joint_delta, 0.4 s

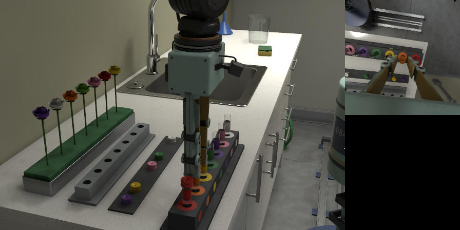R joints -21 42 86 0 52 62, 841 308 124, 0 0 -100, 66 75 0, 40. Torso joints 148. Base. Camera 1194 1057 562, -35 -86 -38, -93 37 0

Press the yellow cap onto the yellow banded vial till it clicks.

R513490475500536487500 B500500500
